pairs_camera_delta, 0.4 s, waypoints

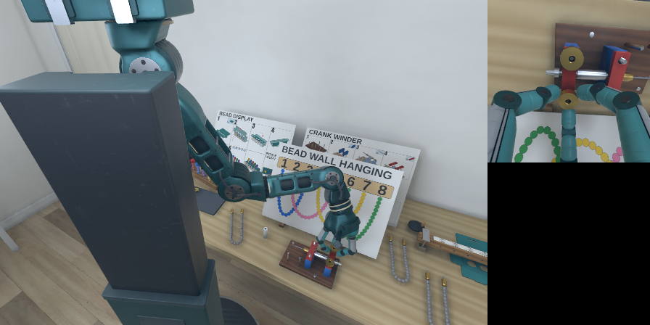R 282 266 765, 2 83 56, -57 -45 69, 25, tips 0 -21 152, 18 10 152, -19 11 152. Base. Camera 738, -3 -83 -56

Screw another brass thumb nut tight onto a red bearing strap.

position x=+0 y=+0 z=+0 rotation rx=-1.3 ry=-31.5 rz=-21.9 grip=-6 thumb thumb_x=+0 thumb_y=+0 thumb_z=+1 index index_x=-4 index_y=-2 index_z=+1 middle middle_x=+4 middle_y=-2 middle_z=+1 | base forward=+0 left=+0 turn_left=+0.0
